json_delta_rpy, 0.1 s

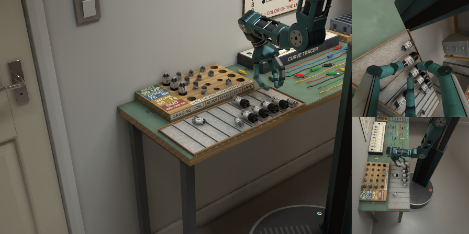R 148 -197 76, -20 55 -81, 49 78 40, 38, tips 0 -28 153, 23 14 152, -24 14 152. Base. Camera 588 1357 859, -4 -87 -49, -100 8 -4

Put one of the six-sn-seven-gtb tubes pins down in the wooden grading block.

{"arm": {"position": {"x": -2.0, "y": 5.1, "z": -8.7}}}
